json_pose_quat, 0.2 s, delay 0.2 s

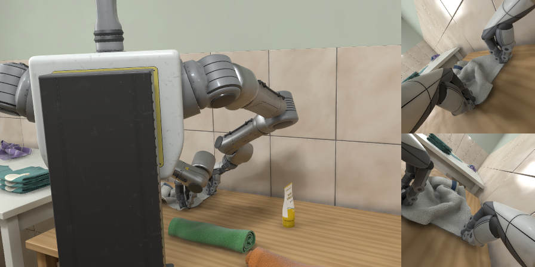R 746 -254 18, 12 13 -98, 67 72 18, 0, tips 18 47 134, 25 54 136, 6 52 135, -11 52 131. L 616 -157 18, 15 9 -99, -84 -51 -17, 0, tips 17 -42 135, 25 -54 135, 7 -54 136, -11 -52 132. Base. Camera -967 -155 592, 98 -4 -19, -5 -100 -5
{"right": {"position": [0.746, -0.254, 0.018], "rotation": [0.034, 0.363, 0.928, 0.081], "gripper": 0.000, "thumb": [0.018, 0.047, 0.134], "index": [0.025, 0.054, 0.136], "middle": [0.006, 0.052, 0.135], "ring": [-0.011, 0.052, 0.131]}, "left": {"position": [0.616, -0.157, 0.018], "rotation": [0.074, -0.867, 0.491, -0.043], "gripper": 0.000, "thumb": [0.017, -0.042, 0.135], "index": [0.025, -0.054, 0.135], "middle": [0.007, -0.054, 0.136], "ring": [-0.011, -0.052, 0.132]}, "base": [0.000, 0.000, 0.000]}

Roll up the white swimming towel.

{"right": {"position": [0.745, -0.254, 0.015], "rotation": [0.032, 0.363, 0.928, 0.080], "thumb": [0.024, 0.088, 0.110], "index": [0.019, 0.030, 0.123], "middle": [0.005, 0.040, 0.129]}, "left": {"position": [0.617, -0.156, 0.015], "rotation": [0.075, -0.867, 0.490, -0.042], "thumb": [0.023, -0.086, 0.110], "index": [0.018, -0.030, 0.122], "middle": [0.005, -0.043, 0.129]}}
